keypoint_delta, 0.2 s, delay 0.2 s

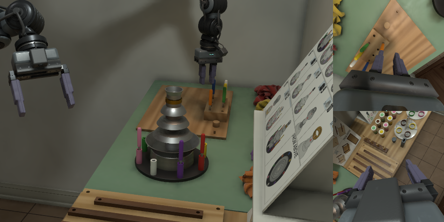R -248 364 870, 31 77 -56, -88 0 -48, 94. L 167 543 1584, 0 100 0, -95 0 -33, 29. Camera 1561, 1 39 92, 100 -2 0

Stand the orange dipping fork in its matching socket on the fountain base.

R500500500 L519500512501500500501499500
